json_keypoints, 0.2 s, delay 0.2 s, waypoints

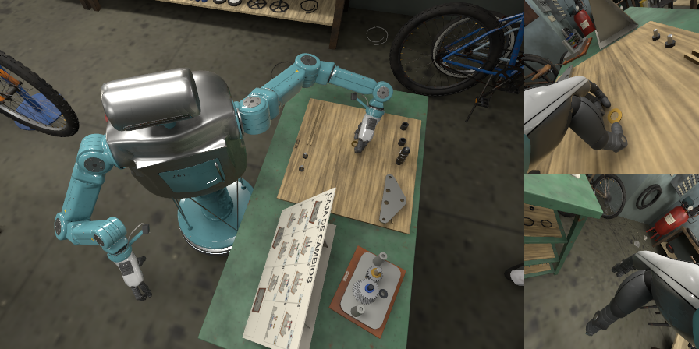R 425 -226 17, -10 0 -100, 100 0 -10, 96, tips 15 -12 123, 21 106 124, 4 106 125. L 143 620 7, -9 -19 -98, -92 40 0, 22, tips 16 -21 107, 17 -72 108, 6 -44 74. Base. Camera 741 138 1026, -49 8 -87, 26 96 -6
{"right": {"points": [436.5, -226.2, 136.4, 367.1, -226.2, 22.5, 482.5, -226.2, 11.3], "thumb": [15.0, -12.0, 123.1], "index": [21.2, 105.6, 124.3], "middle": [4.0, 106.3, 125.3]}, "left": {"points": [153.6, 643.1, 124.3, 124.2, 628.5, 7.0, 162.5, 611.7, 7.0], "thumb": [16.3, -21.0, 106.7], "index": [16.7, -72.4, 108.2], "middle": [6.5, -43.5, 74.1]}, "base": [0.0, 0.0, 0.000]}

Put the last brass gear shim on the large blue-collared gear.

{"right": {"points": [436.1, -226.1, 136.8, 366.9, -226.1, 22.9, 482.4, -226.0, 11.8]}, "left": {"points": [153.6, 643.1, 122.4, 127.0, 627.0, 5.1, 159.7, 613.2, 4.9], "thumb": [17.2, -26.0, 106.7], "index": [17.8, -67.3, 108.1], "middle": [6.5, -43.5, 73.3]}, "base": [0.1, 0.0, 0.000]}
